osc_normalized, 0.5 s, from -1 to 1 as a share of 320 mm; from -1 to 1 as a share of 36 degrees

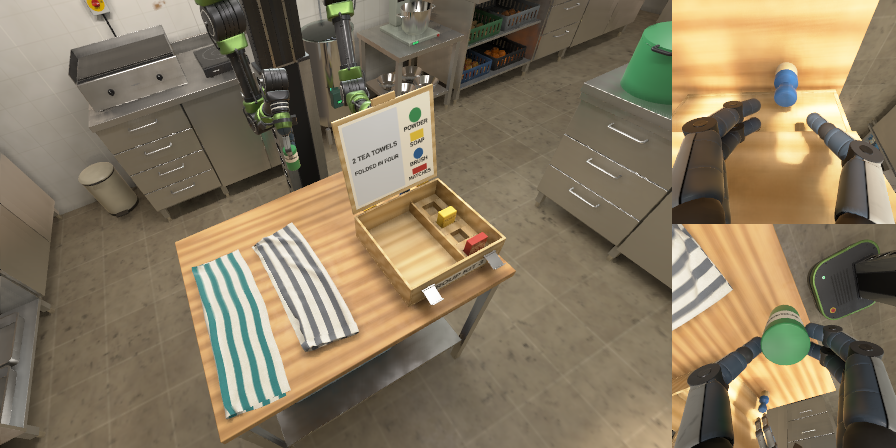R 442 -199 237, 0 0 -100, -94 35 0, 42, tips 0 -30 145, 12 31 147, -12 29 146. L 673 132 131, 40 -7 -91, 17 99 0, 50, tips 0 34 146, 12 -33 147, -12 -33 146. Base. Camera 1405 -434 952, -60 23 -76, 46 88 -11

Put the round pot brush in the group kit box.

[0.000, 0.000, 0.000, 0.000, 0.000, 0.000, 0.56, 0.000, 0.000, 0.000, 0.000, 0.000, 0.000, 0.000, 0.000, 0.000, 0.027, -0.003, -0.058, 0.000, 0.000, 0.000, 0.22, 0.000, -0.004, 0.000, 0.000, 0.002, -0.003, 0.000, 0.004, -0.001, 0.000, 0.000, 0.000]
